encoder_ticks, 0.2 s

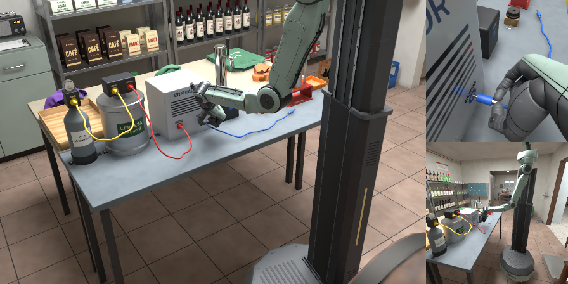R joints 59 12 74 -31 -73 125, 272 -523 60, 32 -39 -87, -94 -22 -25, 0, tips 20 43 128, 26 64 132, 8 54 76, -13 52 68. Torso joints 822. Base. Camera 757 1101 947, -26 -82 -50, -94 33 -4
2722,2181,2885,1696,1213,3476,0,20,43,128,26,64,132,8,54,76,-13,52,68,822,0,0,2048

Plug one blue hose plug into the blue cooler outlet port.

2728,2217,2836,1695,1234,3477,0,24,58,121,28,49,122,8,54,76,-13,52,68,822,0,0,2048
